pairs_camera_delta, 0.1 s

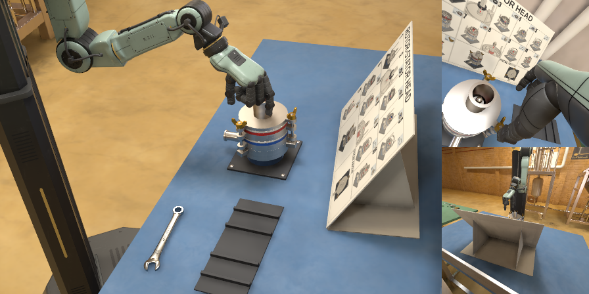R 74 -108 1562, 11 78 62, 83 27 -49, 63, tips 20 -1 149, 20 110 150, 8 52 90, -13 49 79. Base. Camera 1110, -9 -78 -62

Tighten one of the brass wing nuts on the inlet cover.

position x=-6 y=+2 z=+4 rotation rx=-0.7 ry=-5.8 rz=-6.0 grip=-13 thumb thumb_x=+0 thumb_y=+10 thumb_z=+0 index index_x=+0 index_y=-10 index_z=+0 middle middle_x=+0 middle_y=+0 middle_z=+0 ring ring_x=+0 ring_y=+0 ring_z=+0 | base forward=+0 left=+0 turn_left=+0.0
